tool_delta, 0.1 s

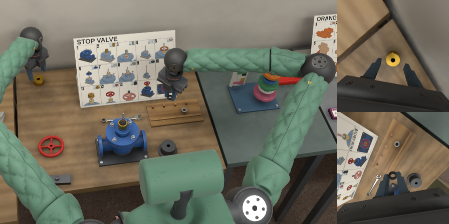R 151 1495 1241, 0 100 0, 82 0 -57, 21. L -411 1595 1404, -1 100 0, 59 0 80, 62. Base. Camera 2437, 8 79 61, 100 -10 0

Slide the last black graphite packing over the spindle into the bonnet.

R445487461500499500492 L500500500 B500500500
